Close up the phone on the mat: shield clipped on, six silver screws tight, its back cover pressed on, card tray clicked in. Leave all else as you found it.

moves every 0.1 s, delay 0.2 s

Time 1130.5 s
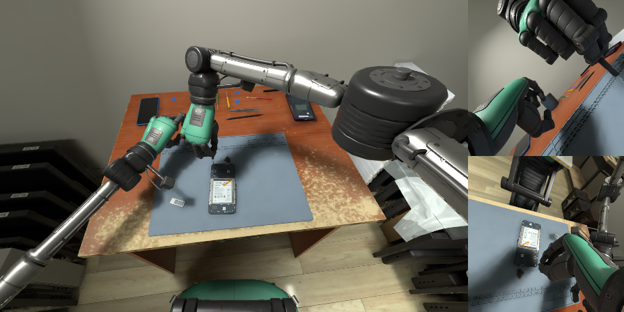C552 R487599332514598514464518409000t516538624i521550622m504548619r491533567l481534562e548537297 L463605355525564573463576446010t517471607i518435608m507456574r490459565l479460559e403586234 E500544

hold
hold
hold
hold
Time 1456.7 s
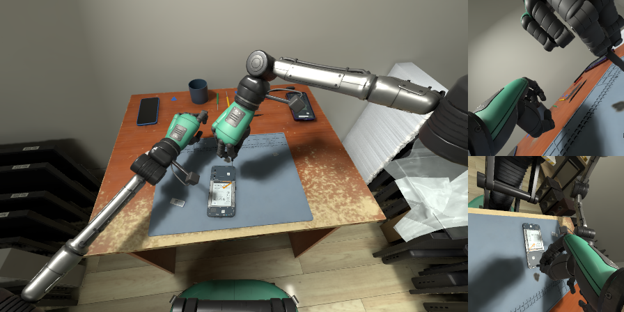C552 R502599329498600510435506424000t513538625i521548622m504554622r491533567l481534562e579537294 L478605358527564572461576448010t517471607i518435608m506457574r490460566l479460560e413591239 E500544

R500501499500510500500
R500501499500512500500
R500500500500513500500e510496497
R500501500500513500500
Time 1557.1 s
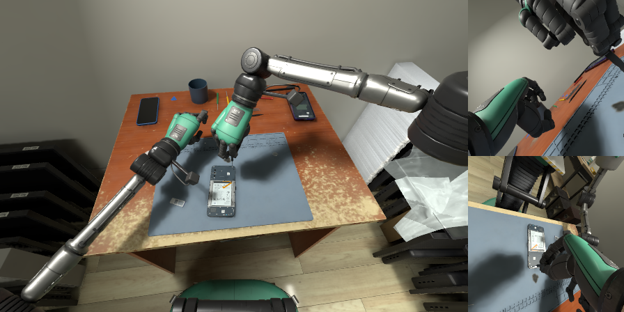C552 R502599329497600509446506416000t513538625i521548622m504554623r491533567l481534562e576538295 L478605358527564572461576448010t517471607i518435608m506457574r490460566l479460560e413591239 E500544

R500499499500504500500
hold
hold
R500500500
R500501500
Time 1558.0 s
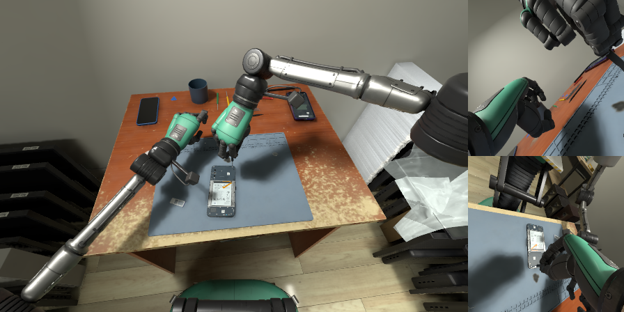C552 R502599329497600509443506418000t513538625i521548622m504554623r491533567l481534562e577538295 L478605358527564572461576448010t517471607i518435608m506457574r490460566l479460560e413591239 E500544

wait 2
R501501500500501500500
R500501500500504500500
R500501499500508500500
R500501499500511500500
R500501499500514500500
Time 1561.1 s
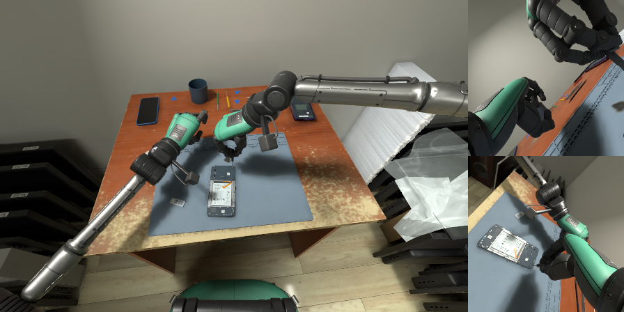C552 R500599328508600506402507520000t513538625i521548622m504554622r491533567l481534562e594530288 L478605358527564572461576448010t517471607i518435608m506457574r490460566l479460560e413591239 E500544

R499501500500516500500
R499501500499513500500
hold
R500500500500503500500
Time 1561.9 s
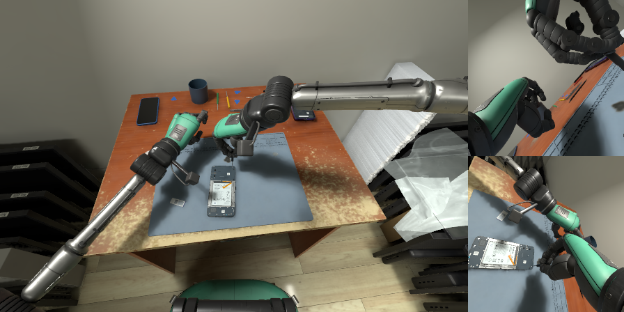C552 R500599328509600504410506544000t513538625i521548622m504554622r491533567l481534562e594528288 L478605358527564572461576448010t517471607i518435608m506457574r490460566l479460560e413591239 E500544

R500501501500508499500
R500501501500513500500
R500500501500516500500
R499500501500518500500
R499501500499518500500e494500503
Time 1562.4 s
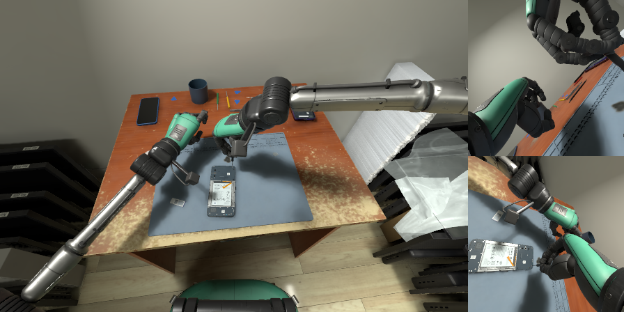C552 R500599329510600502417507555000t513538625i521548622m504554622r491533567l481534562e593528289 L478605358527564572461576448010t517471607i518435608m506457574r490460566l479460560e413591239 E500544

R499500500500518500500
R500500501500518500500
R499500500500515500500
R500500501500512500500
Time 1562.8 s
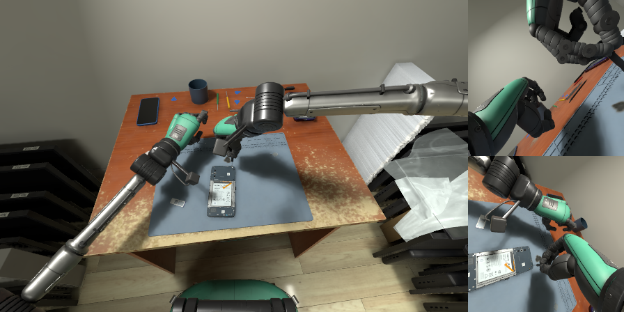C552 R500599329510599500433507574000t513538625i521548622m504554623r491533567l481534562e591529290 L478605359527564572461576448010t517471607i518435608m506457574r490460566l479460560e413591239 E500544

hold
R500500500
hold
hold
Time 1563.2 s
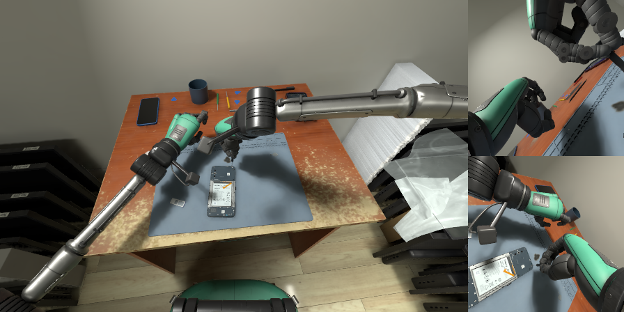C552 R500599329510600498444507582000t513538625i521548622m504554623r491533567l481534562e590530290 L478605359527564572461576448010t517471607i518435608m506457574r490460566l479460560e413591239 E500544

hold
R499499500500501500500
R498498499
R499497499500498500500
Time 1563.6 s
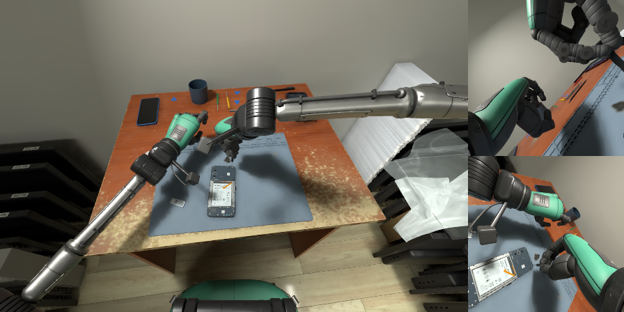C552 R500599329510599498444507583000t513538625i521548622m504554623r491533567l481534562e590530291 L478605359527564572461576448010t517471607i518435608m506457574r490460566l479460560e413591239 E500544

R500497499500492500500
R501498499500482500500
R501499498501472500500e510493495
R502499498501464500500e510487495
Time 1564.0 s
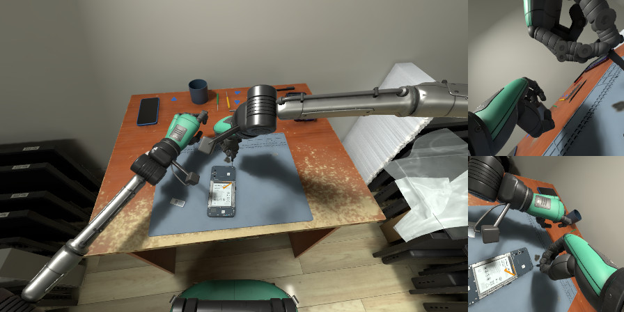C552 R499599329510599500431507572000t513538625i521548622m504554623r491533567l481534562e591529290 L478605359527564572461576448010t517471607i518435608m506457574r490460566l479460560e413591239 E500544

R502499498500460500500
R502499499500459501500
R503500499500458501500
R503500500500457501500e497523501
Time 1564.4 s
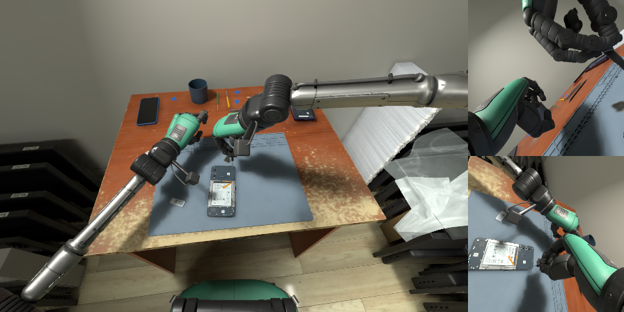C552 R500598328509599505406507533000t513538625i521548622m504554623r491533567l481534562e594526288 L478605358527564572461576448010t517471607i518435608m506457574r490460566l479460560e413591239 E500544

R503500500500453500500e490531503
R503500499500448500500
R504500500500445501500
R503500501500444501500
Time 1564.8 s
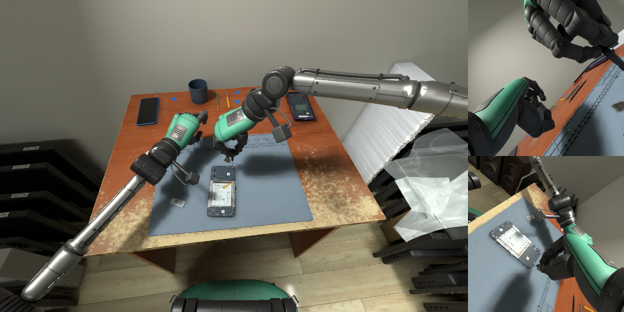C552 R501598328504599509405507470000t513538625i521548622m504554623r491533567l481534562e590536290 L478605359527564572461576448010t517471607i518435608m506457574r490460566l479460560e413591239 E500544

R503500502501445501500e459503516
R502500502501445500500
R502500503501451500500e459493511
R502500502501460500500
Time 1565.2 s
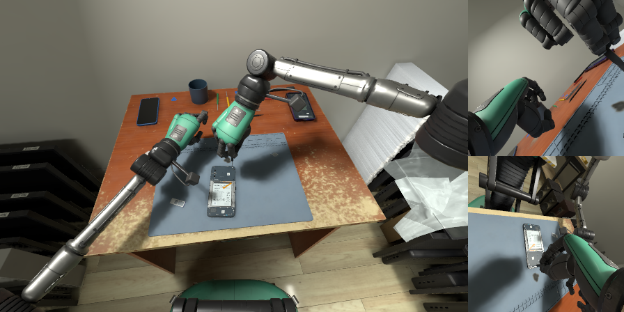C552 R502598329495599509452505413000t513538625i521548622m504554623r491533567l481534562e575539295 L478605358527564572461576448010t517471607i518435608m506457574r490460566l479460560e413591239 E500544

R502500502501477499500
R501501500500493499500
R500501500500503499500
R500501500500507499500
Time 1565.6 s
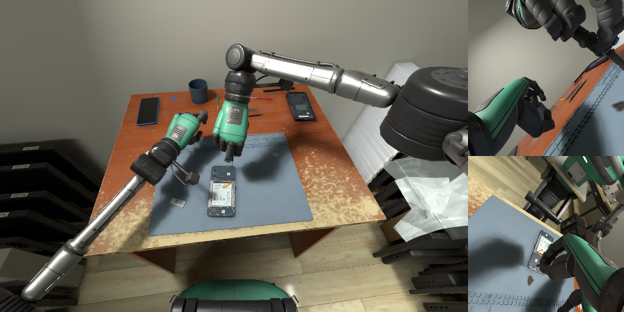C552 R503598330492599507486506401000t513538625i521548622m504554623r491533567l481534562e566537297 L478605358527564572461576448010t517471607i518435608m506457574r490460566l479460560e413591239 E500544

R500500500
R500500500501503500500
hold
hold
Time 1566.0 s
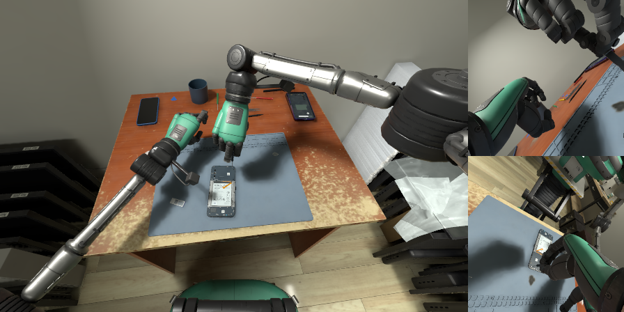C552 R502599330493599507480506402000t513538625i521548622m504554623r491533567l481534562e567538297 L478605358527564572461576448010t517471607i518435608m506457574r490460566l479460560e413591239 E500544

hold
hold
R500501499e499497501
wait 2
R500500500
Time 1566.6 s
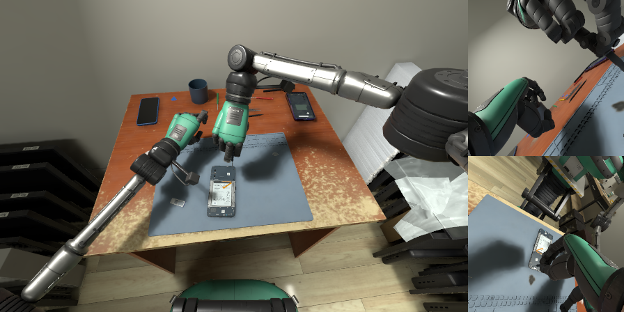C552 R503599329493599508479506402000t513538625i521548622m504554623r491533567l481534562e568537297 L478605358527564572461576448010t517471607i518435608m506457574r490460566l479460560e413591239 E500544

hold
hold
hold
R501501500
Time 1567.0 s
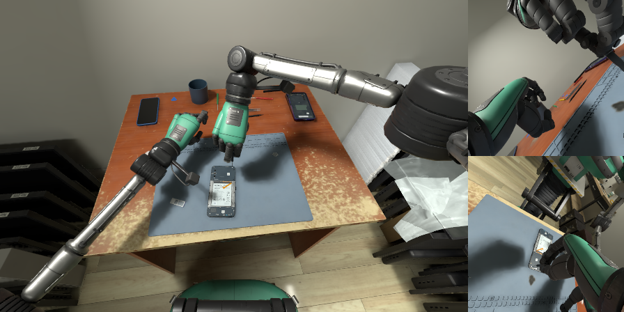C552 R502599330493599508479506402000t513538625i521548622m504554623r491533567l481534562e568537297 L478605359527564572461576448010t517471607i518435608m506457574r490460566l479460560e413591239 E500544

hold
hold
R500501500500503500500
R500501500499507500500
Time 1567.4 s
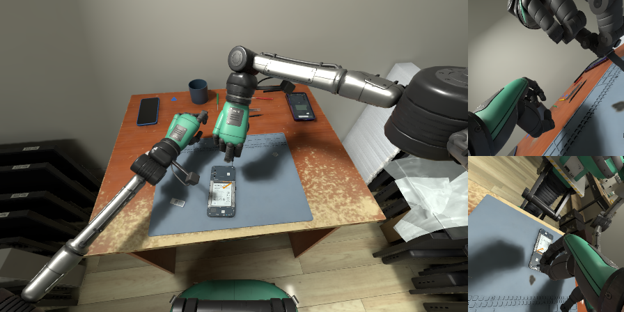C552 R503599330493599508479506402000t513538625i521548622m504554622r491533567l481534562e568537297 L478605359527564572461576448010t517471607i518435608m506457574r490460566l479460560e413591239 E500544

R500500499499512500500
R500500499500514500500
R500501499500515500500
R500501499500516500500
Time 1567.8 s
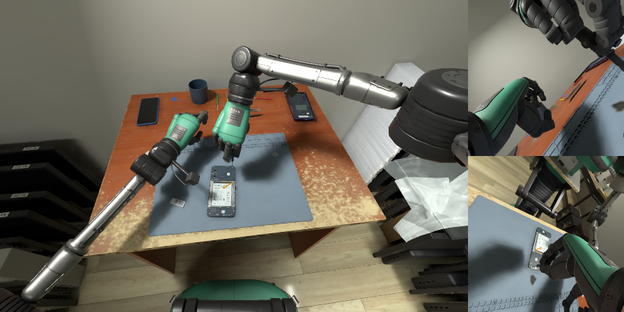C552 R503599329494599509464506407000t513538625i521548622m504554623r491533567l481534562e571538296 L478605359527564572461576448010t517471607i518435608m506457574r490460566l479460560e413591239 E500544

R499501498500516500500
R499500499500515500500e513498497
R499500499500513500500
R500500500500510500500
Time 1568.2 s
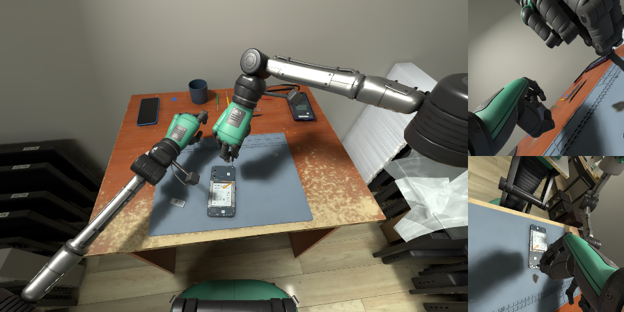C552 R502599329496599510447506415000t513538625i521548622m504554622r491533567l481534562e576538295 L478605359527564572461576448010t517471607i518435608m506457574r490460566l479460560e413591239 E500544

R500501499499506500500
hold
hold
hold
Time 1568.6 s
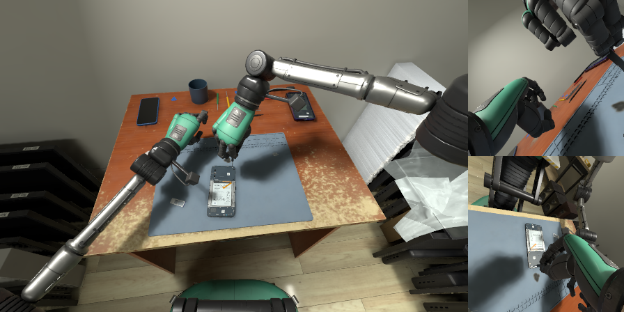C552 R502599329497600509439505421000t513538625i521548622m504554623r491533567l481534562e579538294 L478605358527564572461576448010t517471607i518435608m506457574r490460566l479460560e413591239 E500544

R500500500500504500500
R500500500500509500500
R499501499500514500500
R499501499500518499500
R499500499500519500500e514496495
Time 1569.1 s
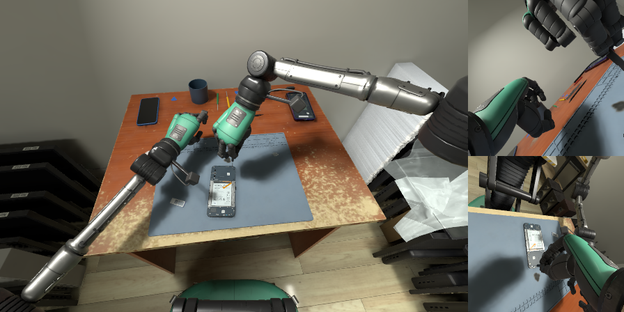C552 R502599329498600510433506426000t513538625i521548622m504554623r491533567l481534562e581538293 L478605359527564572461576448010t517471607i518435608m506457574r490460566l479460560e413591239 E500544

R499500499500519500500
R499500499500519500500
R499501499500520500500
R499500500500520500500
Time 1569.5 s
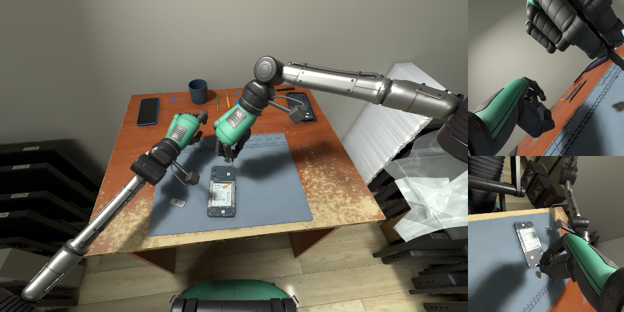C552 R502599328501600510416506446000t513538625i521548622m504554622r491533567l481534562e587537291 L478605359527564572461576448010t517471607i518435608m506457574r490460566l479460560e413591239 E500544

R498500500500519500500
R498500500500519500500e509492497
R498500499500519500500
R499501499500516500500
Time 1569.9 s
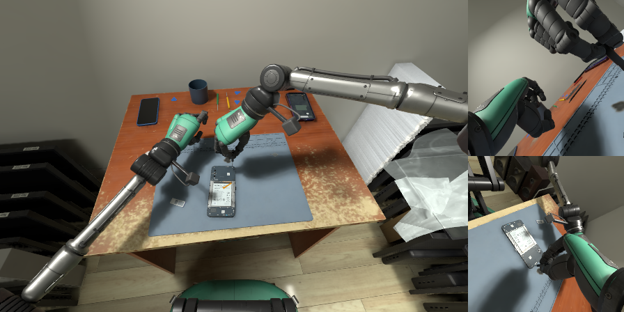C552 R501599328504599509404506474000t513538625i521548622m504554623r491533567l481534562e591535290 L478605359527564572461576448010t517471607i518435608m506457574r490460566l479460560e413591239 E500544

R499501500500512500500
R500500500500507500500
hold
hold
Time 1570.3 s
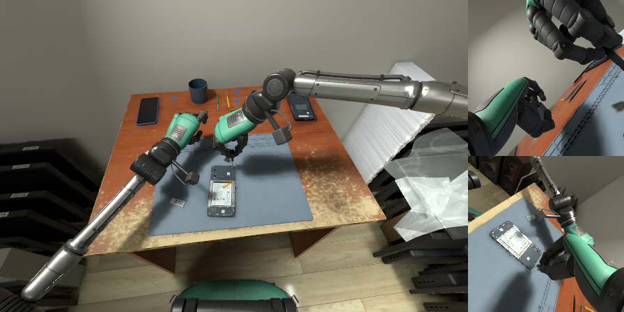C552 R501599328506599508401506492000t513538625i521548622m504554623r491533567l481534562e593532289 L478605358527564572461576448010t517471607i518435608m506457574r490460566l479460560e413591239 E500544

hold
R499501500500505500500
R499501500500510500500
R499500500500514500500
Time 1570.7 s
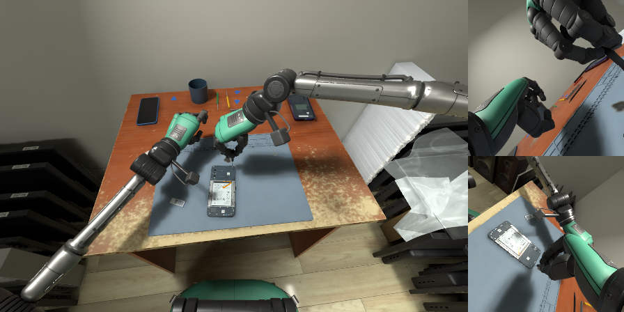C552 R501599328506599508400506495000t513538625i521548622m504554623r491533567l481534562e593532288 L478605358527564572461576448010t517471607i518435608m506457574r490460566l479460560e413591239 E500544

R499500501499517500500e501490500
R498500501499519500500
R498500501500519500500
R498500500500519500500
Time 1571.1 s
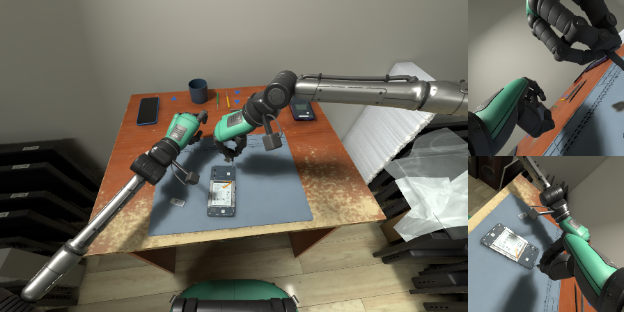C552 R501599328507600506401506514000t513538625i521548622m504554623r491533567l481534562e594529288 L478605358527564572461576448010t517471607i518435608m506457574r490460566l479460560e413591239 E500544

R499501500500520500500
R499500501500520500500
R499501501500519499500
R499501500500519499500
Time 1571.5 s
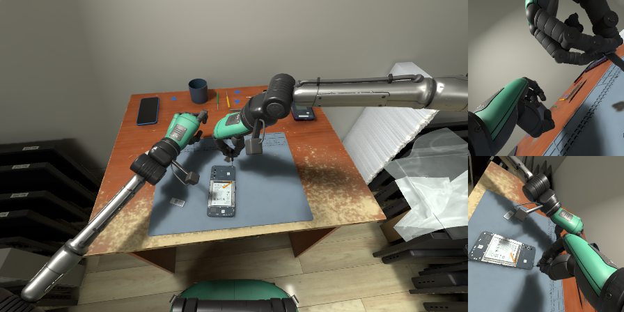C552 R500599328509600504410506543000t513538625i521548622m504554623r491533567l481534562e594527288 L478605358527564572461576448010t517471607i518435608m506457574r490460566l479460560e413591239 E500544

R499500500500519500500
R500500500500517500500e496499502
R500501501500513500500
R500501501500507500500
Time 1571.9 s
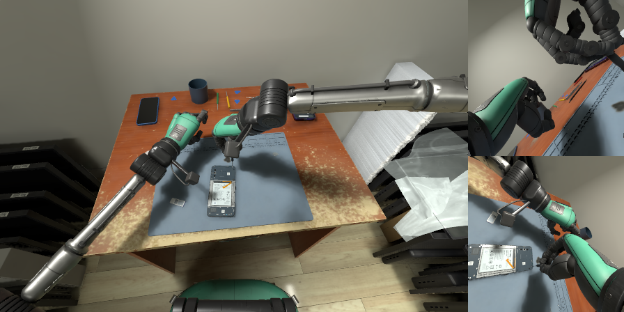C552 R500599328510599502422507562000t513538625i521548622m504554623r491533567l481534562e592527289 L478605358527564572461576448010t517471607i518435608m506457574r490460566l479460560e413591239 E500544

hold
hold
R500500499499505500500
R499500500499510500500
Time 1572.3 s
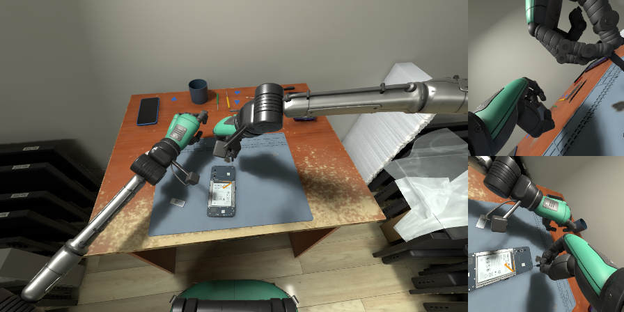C552 R500599329510599501428507569000t513538625i521548622m504554623r491533567l481534562e592527290 L478605359527564572461576448010t517471607i518435608m506457574r490460566l479460560e413591239 E500544

R499501500500514500500
R499501501500517500500
R500500501500519500500
R500501501500519500500
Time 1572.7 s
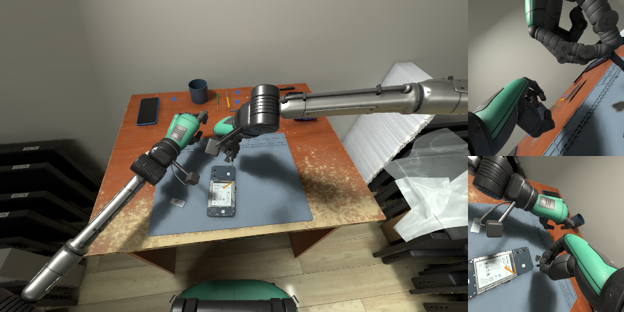C552 R499599329510599499439507579000t513538625i521548622m504554622r491533567l481534562e590528291 L478605359527564572461576448010t517471607i518435608m506457574r490460566l479460560e413591239 E500544

R500501501500519500500e489500505
R499501501500519499500
R500500501500520499500
R499501501499520500500
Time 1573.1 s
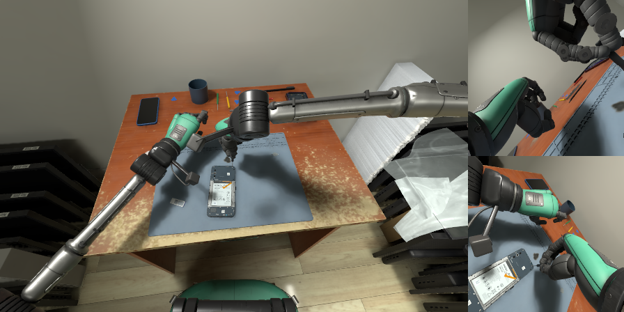C552 R499599329509600497462507592000t513538625i521548622m504554622r491533567l481534562e585529293 L478605359527564572461576448010t517471607i518435608m506457574r490460566l479460560e413591239 E500544

R500501501499519500500
R500501501500518500500
R501501501500516499500
R500501501499513499500e489500504
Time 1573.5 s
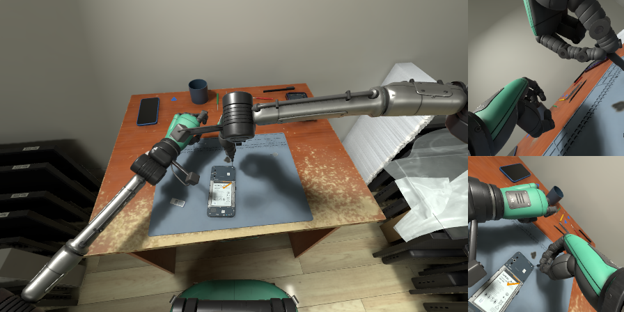C552 R499599330508599494488507599000t513538625i521548622m504554622r491533567l481534562e580531294 L478605359527564572461576448010t517471607i518435608m506457574r490460566l479460560e413591239 E500544

R500501500499508500500
R500501500500503500500
hold
hold
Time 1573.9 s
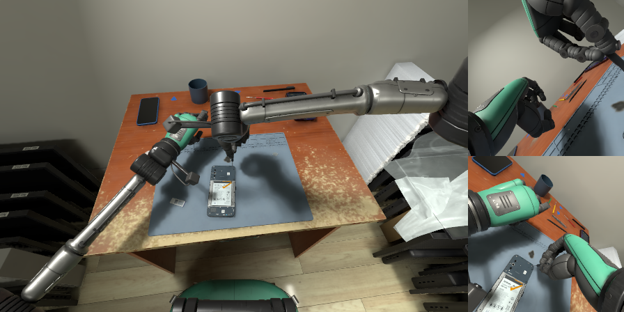C552 R499599330507599492504508600000t513538625i521548622m504554622r491533567l481534562e578530295 L478605359527564572461576448010t517471607i518435608m506457574r490460566l479460560e413591239 E500544

hold
R500501500499503500500
R500501501499508500500
R500501501500513500500
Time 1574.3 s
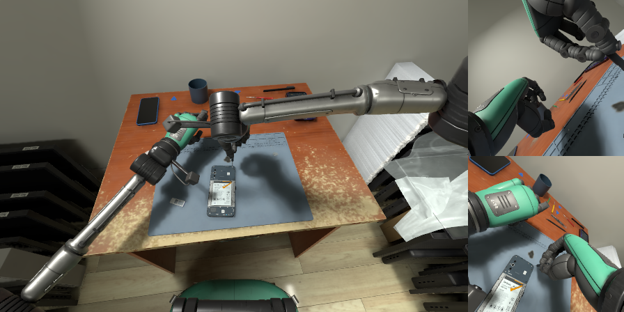C552 R499599330508599493504507600000t513538625i521548622m504554622r491533567l481534562e577530295 L478605358527564572461576448010t517471607i518435608m506457574r490460566l479460560e413591239 E500544

R500501501500516500500
R501501501500518500500
R501501501499518500500
R501501501499518499500e487502502
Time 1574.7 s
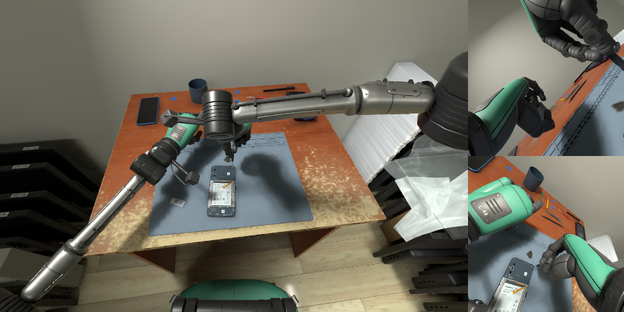C552 R499599331506599491523507597000t513538625i521548622m504554622r491533567l481534562e573532296 L478605358527564572461576448010t517471607i518435608m506457574r490460566l479460560e413591239 E500544

R500501500499517499500
R500501501500518500500
R500501501500518500500
R501501501499518500500
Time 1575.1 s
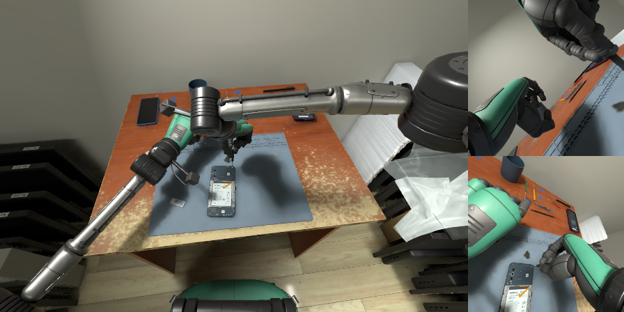C552 R500599331504599490546507589000t513538625i521548622m504554622r491533567l481534562e568534297 L478605359527564572461576448010t517471607i518435608m506457574r490460566l479460560e413591239 E500544

R501501500499518500500
R501501500499518500500e489503501
R501501500500517500500
R501501501500517500500e489498501
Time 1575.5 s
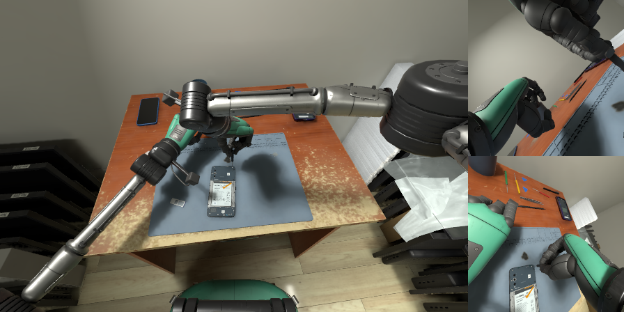C552 R500599331501599489569508572000t513538625i521548622m504554622r491533567l481534562e563536298 L478605359527564572461576448010t517471607i518435608m506457574r490460566l479460560e413591239 E500544

R501501501499517500500e488494501
R501501500499515500500
R501501500500512500500e492495501
R500501500500507500500
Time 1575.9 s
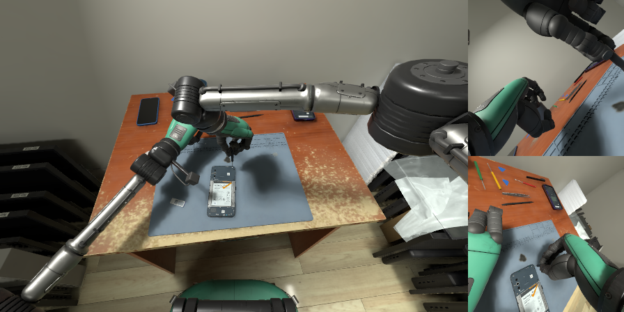C552 R500599332498599489584508554000t513538625i521548622m504554622r491533567l481534562e559535298 L478605359527564572461576448010t517471607i518435608m506457574r490460566l479460560e413591239 E500544

hold
hold
hold
R501500500499501500500
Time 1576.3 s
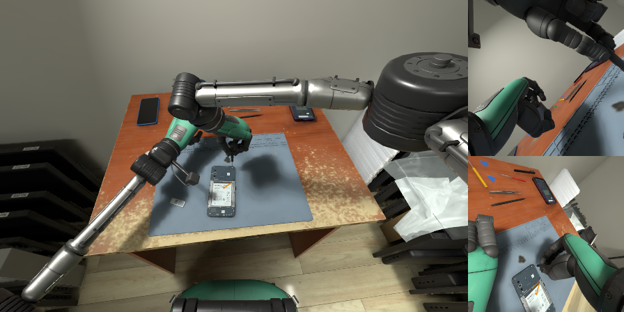C552 R500599332498599489587507549000t513538625i521548622m504554622r491533567l481534562e558534298 L478605359527564572461576448010t517471607i518435608m506457574r490460566l479460560e413591239 E500544

R501499500
R500498500499497500500
R499497500499491500500
R499497500500481501500
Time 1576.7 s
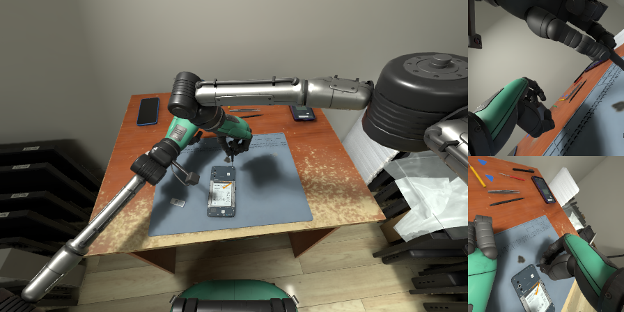C552 R500599332498599488587508549000t513538625i521548622m504554623r491533567l481534562e558534298 L478605359527564572461576448010t517471607i518435608m506457574r490460566l479460560e413591239 E500544

R498498499500471501500e516489500
R498499498501458501500
R497499498501449500500e531484497
R498500497501444500500
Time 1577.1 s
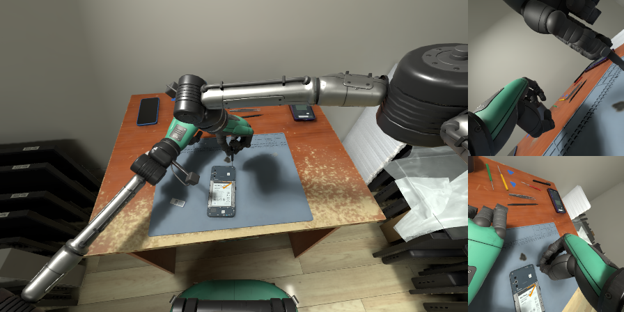C552 R500598331502599488562508578000t513538625i521548622m504554623r491533567l481534562e564530298 L478605359527564572461576448010t517471607i518435608m506457574r490460566l479460560e413591239 E500544

R498499496500444500500e539487492
R499499495500444501500e541490489
R500499495500443501500e539492487
R501499496501443501500e537494485
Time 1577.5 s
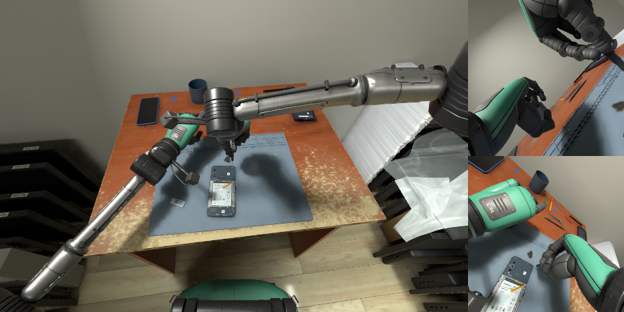C552 R499598330510599492490509599000t513538625i521548622m504554623r491533567l481534562e578525295 L478605358527564572461576448010t517471607i518435608m506457574r490460566l479460560e413591239 E500544

R501500496500444501500e531494486
R502499497500449501500e522491489
R502500498500454501500e513491493
R502499500500458502500
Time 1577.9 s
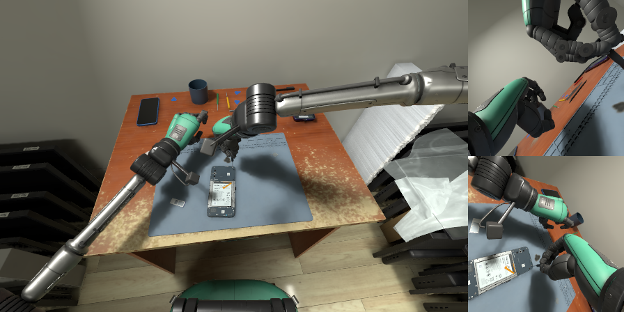C552 R500599328512599502419508558000t513538625i521548622m504554623r491533567l481534562e590522290 L478605358527564572461576448010t517471607i518435608m506457574r490460566l479460560e413591239 E500544

R502499500500459501500
R503499500500460501500
R503500499500457501500e499535501
R504501500499452501500
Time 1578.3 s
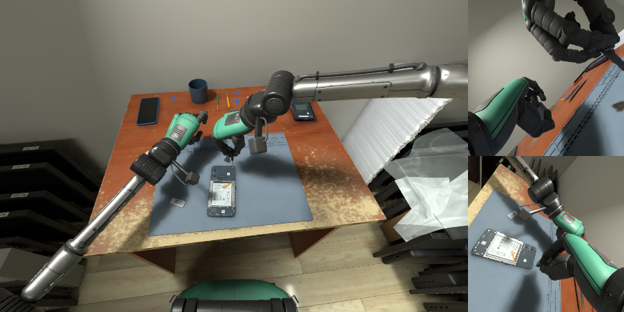C552 R501598328508599508400507505000t513538625i521548622m504554623r491533567l481534562e593524289 L478605358527564572461576448010t517471607i518435608m506457574r490460566l479460560e413591239 E500544

R505501500500446500500
R503499501501443501500
R502500501501443501500e461508515
R503500502500443500500
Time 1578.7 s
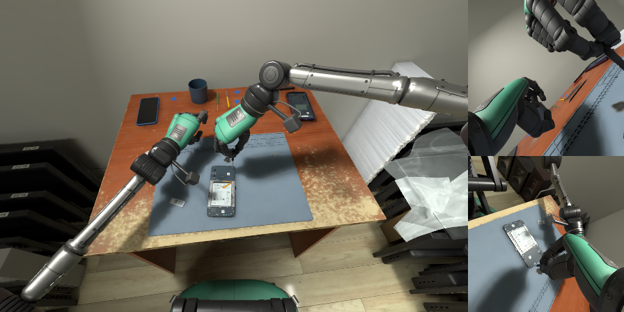C552 R502598328501599511417507445000t513538625i521548622m504554623r491533567l481534562e586536292 L478605358527564572461576448010t517471607i518435608m506457574r490460566l479460560e413591239 E500544

R503499503501447499500
R502500503501455499500
R501500503501469499500e471496506
R501501501
